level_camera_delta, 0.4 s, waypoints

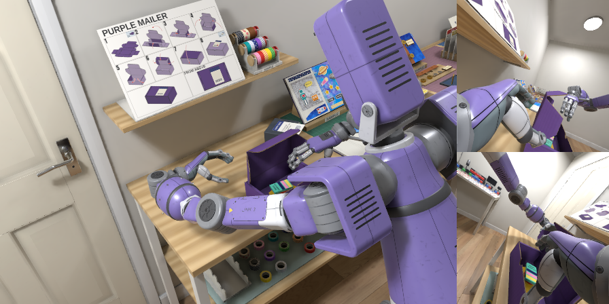R 173 815 1045, -37 93 -9, -90 -38 -23, 96, tips 15 -25 116, 21 117 118, 4 117 120, -12 117 116. L -100 773 1034, 91 41 -4, -24 44 -86, 63, tips 15 -7 124, 21 -86 125, 4 -86 125, -13 -86 122. Base. Camera 1736, -7 56 82, 99 12 0

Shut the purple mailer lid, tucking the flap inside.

R545470549489475504500t500509505i500479507m500479506r500480506 L499500500500500500501t500500500i500500500m500501500r500500500 B500500500
